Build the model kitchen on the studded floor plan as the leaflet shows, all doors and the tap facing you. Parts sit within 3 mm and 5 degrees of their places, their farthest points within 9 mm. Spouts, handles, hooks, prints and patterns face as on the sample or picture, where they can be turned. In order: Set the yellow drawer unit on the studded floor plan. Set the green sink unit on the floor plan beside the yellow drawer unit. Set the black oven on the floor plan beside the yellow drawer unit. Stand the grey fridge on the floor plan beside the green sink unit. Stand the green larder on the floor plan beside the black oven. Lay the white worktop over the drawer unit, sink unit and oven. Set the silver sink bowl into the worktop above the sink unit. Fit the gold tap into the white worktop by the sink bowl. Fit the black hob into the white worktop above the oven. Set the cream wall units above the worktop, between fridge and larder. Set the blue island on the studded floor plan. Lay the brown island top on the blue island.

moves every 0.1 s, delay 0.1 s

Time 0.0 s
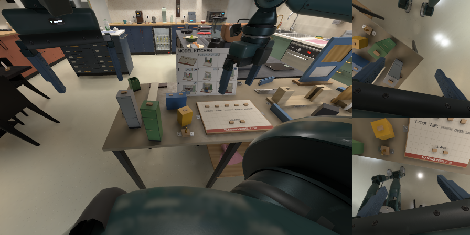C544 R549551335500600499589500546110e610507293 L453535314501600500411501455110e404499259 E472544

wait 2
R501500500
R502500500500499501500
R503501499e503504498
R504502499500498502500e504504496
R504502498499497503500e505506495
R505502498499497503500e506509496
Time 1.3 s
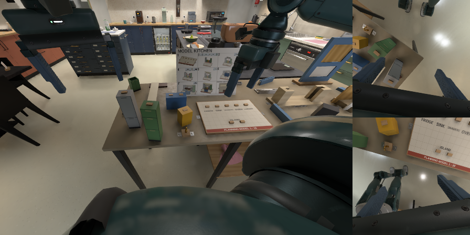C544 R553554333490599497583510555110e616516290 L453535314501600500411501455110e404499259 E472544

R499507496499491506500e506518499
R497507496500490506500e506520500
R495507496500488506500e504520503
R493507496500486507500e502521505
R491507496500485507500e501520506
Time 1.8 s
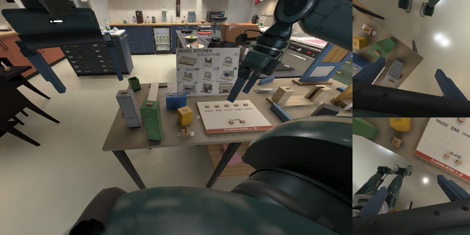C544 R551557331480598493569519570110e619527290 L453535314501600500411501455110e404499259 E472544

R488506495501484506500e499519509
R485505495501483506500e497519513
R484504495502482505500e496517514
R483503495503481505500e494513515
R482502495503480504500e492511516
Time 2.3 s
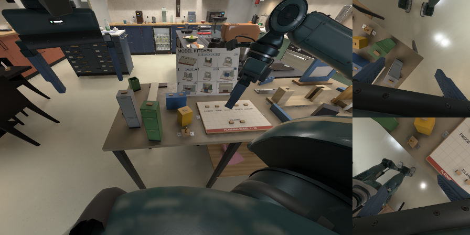C544 R544560329472595488541524588110e617536297 L453535314501600500411501455110e404499259 E472544

R482501495504479503500e490509517
R482499495505479503500e488507519
R482498494505479502500e489500517 Le500499500
R483498494505480500500e489495516 Le501500500
R483496494507478499500e486493517
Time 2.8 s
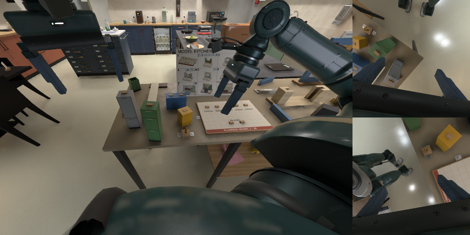C544 R535561326472595484506518598110e612539305 L453535314501600500411501455110e404499259 E472544

R484495494507477498500e486490517
R488495495506480498500e488489513
R491496496506482497500e490486510
R493496496507484496500e491487509
R493495497507485496500e490484508
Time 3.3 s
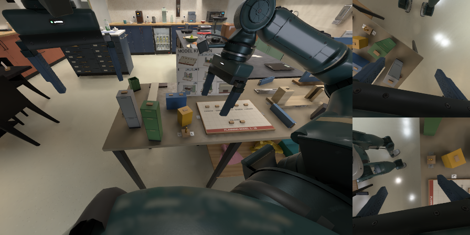C544 R528558323482598487469507595110e605532313 L453535314501600500411501455110e404499259 E472544

R495496497506487496500e491485506
R497496498505488496500e493486504
R499496499505489495500e493485503
R499495499504490496500e494486502
R499496499504492496500e495486501
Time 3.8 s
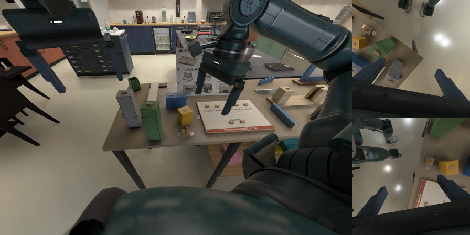C544 R527556322493600494448501586110e601524315 L453535314501600500411501455110e404499259 E472544

R500497500504493496500e496488500
R501497500503495497500
R501498500502496498500e499492498
R501498500502497498500
hold
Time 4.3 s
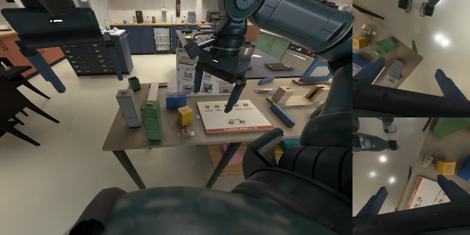C544 R527554322499600499440500580110e600519315 L453535314501600500411501455110e404499259 E472544

R500500500500499499500
hold
hold
hold
E507501
E530503
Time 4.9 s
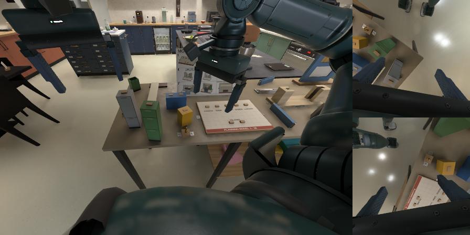C544 R527554322500600500439500579110e599518315 L453535314501600500411501455110e404499259 E472544

E561506
E587509
E595510
E580509
E551505
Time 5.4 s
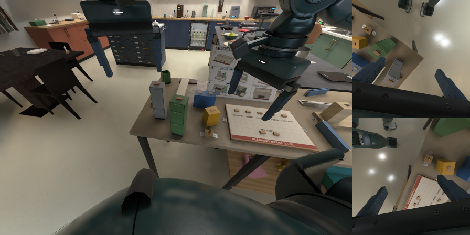C546 R557553308500600500470500595110e623518276 L485534326501600500401501488110e420498291 E493546

hold
hold
hold
hold
hold
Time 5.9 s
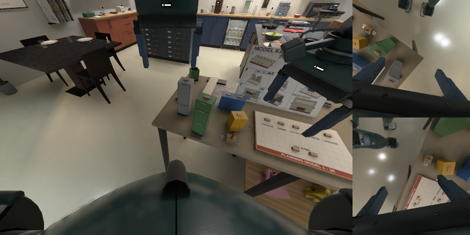C547 R567553300500600500482500598110e627518260 L498534327501600500400501501110e429498301 E500547

hold
R501504506500501500468 L494503497500505500468
R502509514500502500500 L487506494500511500500
R503517527500503500500 L475512490500520500500
R505524538501505500500 L465517486500529500500
R507530547501506500500e492502519 L457520483499535500500
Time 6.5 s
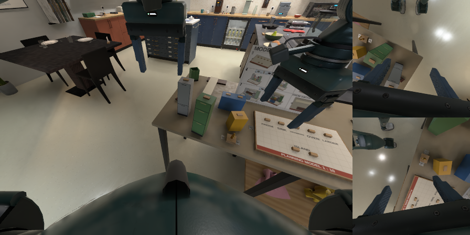C547 R568560310500600500487500599082e626519264 L488539323501600500404501529078e417503300 E500547

R507533551500507500500e489501523 L454521481499537501500
R508535553500507500500e487503526 L453521480500538501500
R508536552501507500500 L453522480500539501500
R507535546501506499500 L454521480499539501500
R506534539501505499500 L454521479499539501500
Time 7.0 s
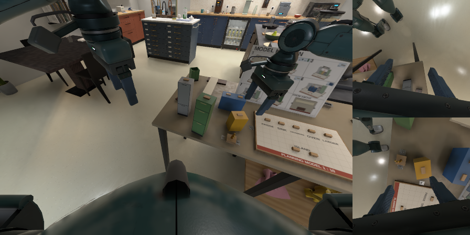C547 R572578336500600499499501600078e619521278 L463550313500600500446500584078e393516292 E500547

R503527524501503500500 L453521480500539500500e461524466
R501520510 L453521480500538500500e462523460
R500510502 L456520480499536501500e467521459
R500503500 L461518483499533501500
L472513488499525500500
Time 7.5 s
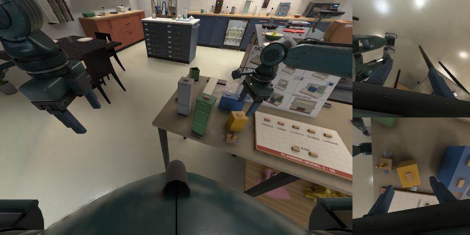C547 R573587343500600500501500600078e617524282 L439561303500600500510500600078e374529272 E500547

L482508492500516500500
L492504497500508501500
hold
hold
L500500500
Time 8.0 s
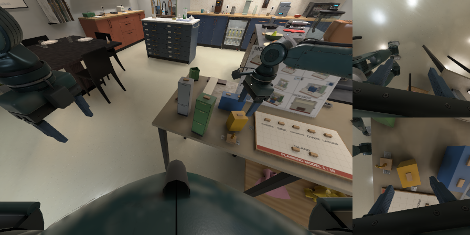C547 R573587342500600500501500600078e617524282 L434563301500600500525500597078e371531266 E500547

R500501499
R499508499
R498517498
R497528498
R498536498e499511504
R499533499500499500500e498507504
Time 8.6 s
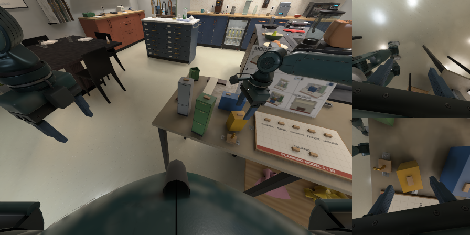C547 R572596342500600500502500600078e617528283 L434563301500600500525500597078e371531266 E500547

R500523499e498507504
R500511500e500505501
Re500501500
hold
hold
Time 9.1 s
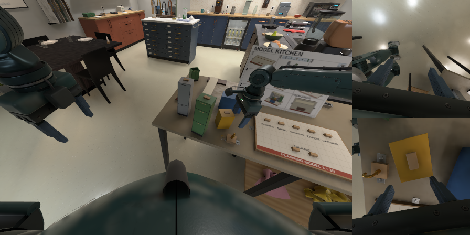C547 R572604341500600500501500600078e617530284 L434563301500600500525500597078e371531266 E500547

R497500504
R493500508
R487500509
R481500507
R478499504
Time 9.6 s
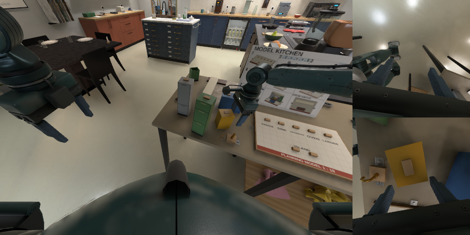C547 R568604344500600500501500600078e613530288 L434563301500600500525500597078e371531266 E500547

R477499502500499500500
R480500500
R485501500
R492500500
hold
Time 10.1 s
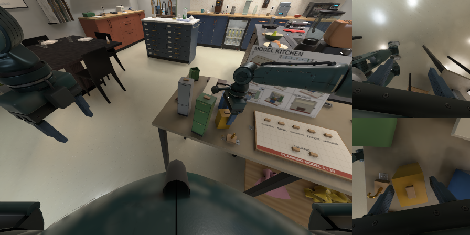C547 R558604345500600500500500600078e608530292 L434563301500600500525500597078e371531266 E500547

hold
hold
R500500500500500500460
R500500500500500500460
R500500500500500500460
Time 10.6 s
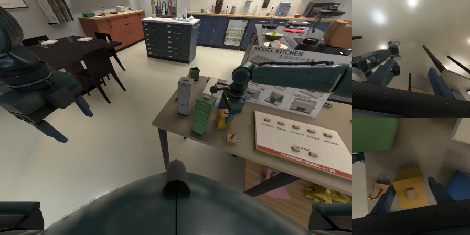C547 R558604345500600500500500600063e608530292 L434563301500600500525500597078e371531266 E500547

R500500500500500500460
R501500500500500500460
R501500500500500500490
R500496500500500500490
R500490500500500500490
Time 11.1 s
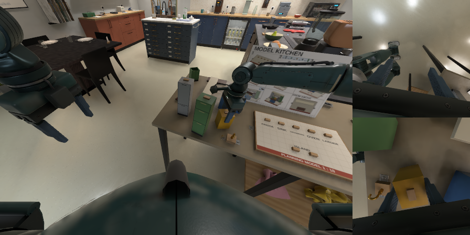C547 R558604345500600500500500600052e608530292 L434563301500600500525500597078e371531266 E500547

R501477500500501500500e502488496
R503464499500504500500e503481493
R512462498500514500500
R525476498500529500500
R535490497500539501500
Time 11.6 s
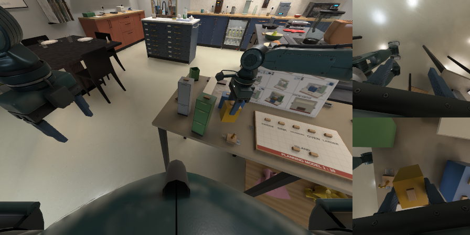C547 R564589345500600500521500598051e612523288 L434563301500600500525500597078e372531266 E500547

R539497497500543501500
R538499497500544500500e516500481
R537499497499543500500e513499483
R537499497499543500500e513500482
R538499497500543500500
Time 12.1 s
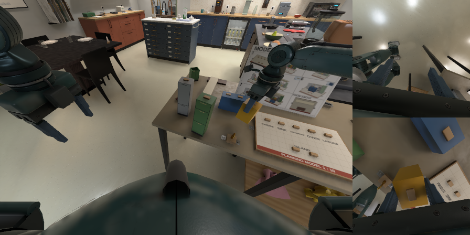C547 R584588343500600500585501553051e620524277 L434563301500600500525500597078e371531266 E500547

R539499497500544500500
R538499497500544500500
R538499497500544500500
R537499497500543500500e507500487
R537499497499543500500
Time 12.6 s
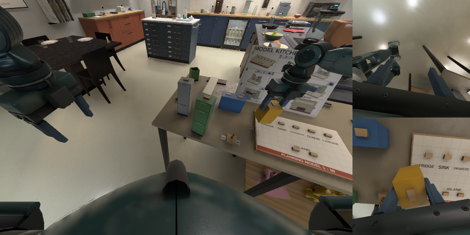C547 R604588341500600500597500475051e626526269 L434563301500600500525500597078e371531266 E500547

R538499497500543500500
R537499497500543500500
R537499497500543500500
R538499497500544500500e503501493
R538499496500543500500e502498496
